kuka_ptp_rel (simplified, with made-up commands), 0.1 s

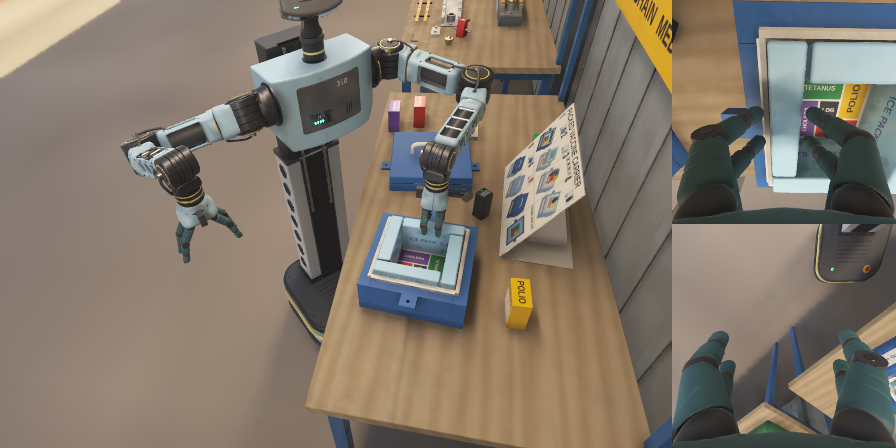R joints -63 72 83 120 93 -111 -76, 307 -467 262, 0 0 -100, 0 100 0, 112, tips 19 -66 131, 19 66 131, -19 66 131, -19 -66 131. L joints 85 27 -92 91 -95 86 14, 484 72 134, 0 0 -100, 64 -77 0, 43, tips 19 30 131, 19 -29 131, -19 -29 131, -19 29 131. Torso joints 717. Base. Camera 1110 -527 991, -64 32 -70, 52 85 -10

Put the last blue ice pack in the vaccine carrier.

L: PTP_REL {A1 1.61, A2 1.20, A3 1.22, A4 2.07, A5 1.52, A6 1.91, A7 0.80}
L: GRIP(67.3)
L: SET_thumb({thumb_x 0.0, thumb_y -1.3, thumb_z 0.5})
L: SET_ring({ring_x 0.0, ring_y -1.4, ring_z 0.5})
